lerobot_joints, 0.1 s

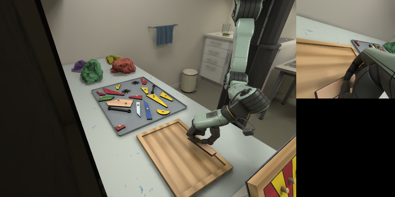R joints -40 33 78 -42 -104 76, 635 289 63, 6 -4 -100, 66 -75 7, 0, tips 22 42 128, 25 67 131, 8 54 76, -14 52 67. Torso joints 606. Base. Camera 1038 582 566, -41 -74 -53, -87 49 -2
{"j1.pos": -40.2, "j2.pos": 32.8, "j3.pos": 77.6, "j4.pos": -42.5, "j5.pos": -103.9, "j6.pos": 75.9, "grip.pos": 0, "thumb_x.pos": 22.3, "thumb_y.pos": 41.7, "thumb_z.pos": 128.0, "index_x.pos": 24.5, "index_y.pos": 67.1, "index_z.pos": 130.7, "middle_x.pos": 8.1, "middle_y.pos": 53.8, "middle_z.pos": 75.8, "ring_x.pos": -14.2, "ring_y.pos": 52.0, "ring_z.pos": 67.0, "t1.pos": 606.4, "forward.pos": 0.0, "left.pos": 0.0, "turn_left.pos": 0.0}

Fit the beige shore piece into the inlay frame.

{"j1.pos": -43.0, "j2.pos": 34.3, "j3.pos": 74.2, "j4.pos": -42.9, "j5.pos": -105.8, "j6.pos": 80.9, "grip.pos": 0, "thumb_x.pos": 23.5, "thumb_y.pos": 49.6, "thumb_z.pos": 124.8, "index_x.pos": 26.3, "index_y.pos": 59.6, "index_z.pos": 126.9, "middle_x.pos": 8.1, "middle_y.pos": 53.3, "middle_z.pos": 76.1, "ring_x.pos": -14.3, "ring_y.pos": 52.0, "ring_z.pos": 67.0, "t1.pos": 606.4, "forward.pos": 0.0, "left.pos": 0.0, "turn_left.pos": 0.0}
